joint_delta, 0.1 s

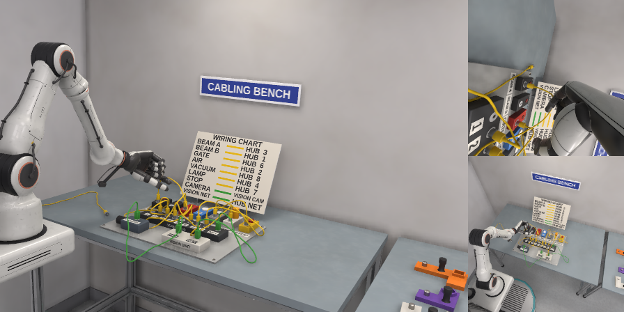R joints -11 24 125 57 -48 -84, 698 -40 136, 42 -76 -49, 86 50 -3, 45, tips 21 20 176, 21 112 176, 9 62 105, -14 57 93, -30 56 85. Torso joints 573. Base. Camera -703 -1128 671, 85 48 -22, 50 -87 6

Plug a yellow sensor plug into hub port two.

R500500499503501497500t500500500i500500500m500500500r500500500l500500499 B550500500
